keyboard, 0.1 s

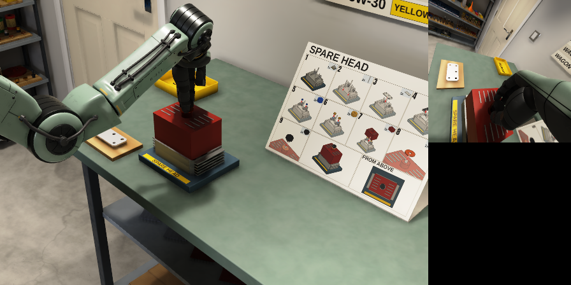R -69 601 1152, 0 100 0, -3 0 100, 26, tips 20 34 149, 31 78 150, 8 79 149, -14 51 67. Base. Camera 785, 0 53 85, 100 0 0

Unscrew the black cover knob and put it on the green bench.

> q8 x15 thumb -2 0 -1 ring 0 1 0
